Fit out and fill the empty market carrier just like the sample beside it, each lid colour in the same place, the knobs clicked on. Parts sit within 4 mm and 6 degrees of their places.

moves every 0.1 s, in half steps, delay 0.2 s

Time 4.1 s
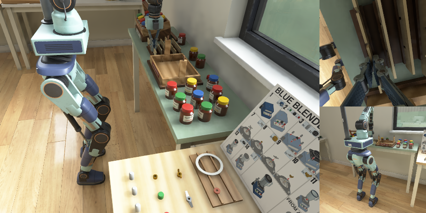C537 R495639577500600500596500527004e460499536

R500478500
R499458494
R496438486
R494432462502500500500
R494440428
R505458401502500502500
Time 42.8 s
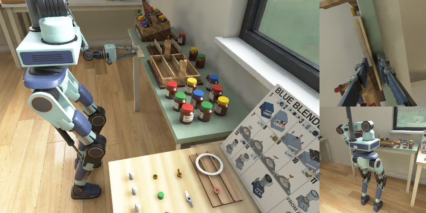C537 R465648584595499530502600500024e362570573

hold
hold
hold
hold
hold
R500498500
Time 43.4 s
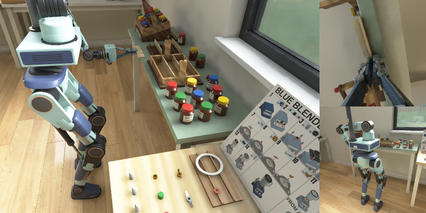C537 R465648584595499530502600500004e362570573

R500486500
R500474500498500502500
R500470500495500513500
R500474500494500525500
R500476500491502531500e510394499
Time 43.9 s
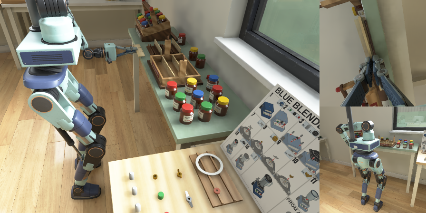C537 R465644585595503530498600498004e362562573

R500476500491502533500e513392493
R500476500491500533500e527390489
R500478498491500531500e535392484
R500476498491500531500e542392478
R498476500491500533500e545394469
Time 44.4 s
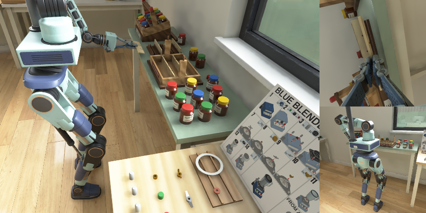C537 R465638585591530528471595491004e367534571

R498478500491502533500
R500478500491502531500
R504478500489500533500
R506476501490500535500
R508478501492500535500
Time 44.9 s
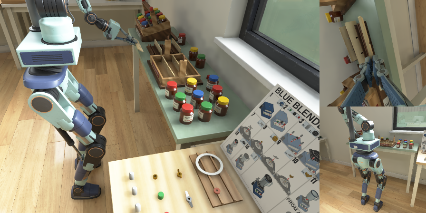C537 R465632584576561523441579483004e381507561

R508478503492500535500
R508478503490500535500
R506480503490500535500
R505478506492500535500e470510505
R505478506491500533500e489512511
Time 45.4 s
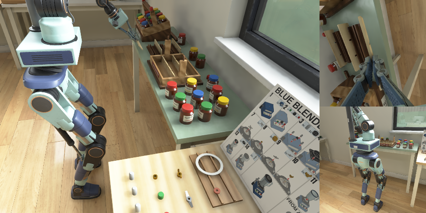C537 R467626585552584516419554477004e385495552

R506478501490500535500e511512513
R506480501490500535500e530510515
R508478501492500535500e544508514
R508478501491500533500e554510513
R506478501492500535500e560514512
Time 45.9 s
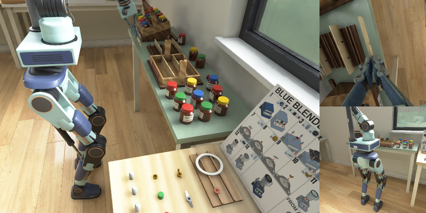C537 R469620586525596508407526473004e389498555

R506478499491500533500e562516512
R509486487494496523500
R511496467497488508500
R516500438500472500500
R523500413500456500500
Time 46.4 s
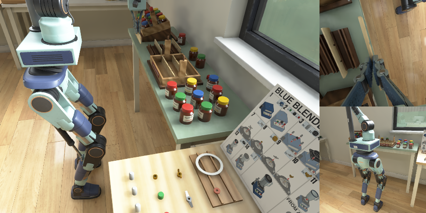C537 R472615582500600501405500469004e401500556

R532500404500446500500
R539500406500440500500
R542500417500440498500
R549500425500438498500e549486467
R555500432500438498500e551494473
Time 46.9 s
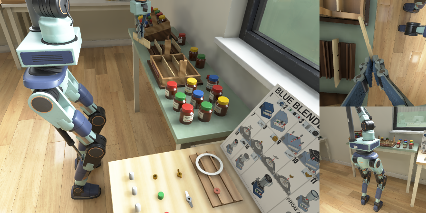C537 R479615561499600501427500431004e413491545

R560498440500440498500
R569498447500440498500
R578498452500438498500
R584500457500440498500
R588502461500442498500
